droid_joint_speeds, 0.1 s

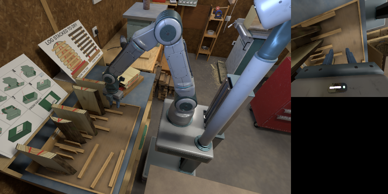R joints -6 16 0 124 2 37 -73, 461 49 176, 5 3 -100, -98 22 -4, 40. Torso joints 599. Base. Camera 160 547 844, 14 -67 -73, -97 -23 2

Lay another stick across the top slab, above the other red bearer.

[-0.57, 0.24, -0.03, -0.09, 0.02, -0.07, 0.49, 0.64, 0.003, 0.000, 0.000, 0.00]
